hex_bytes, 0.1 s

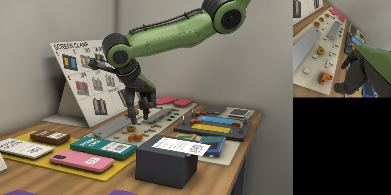R -9 265 1005, 10 99 -3, 53 -2 85, 26, tips 15 18 124, 15 76 126, 6 44 74, -10 40 66. Base. Camera 345, 1 20 98, 100 -4 0

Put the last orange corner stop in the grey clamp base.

80680D7FF800800800B9B800800800800800800800800800800800800800800838
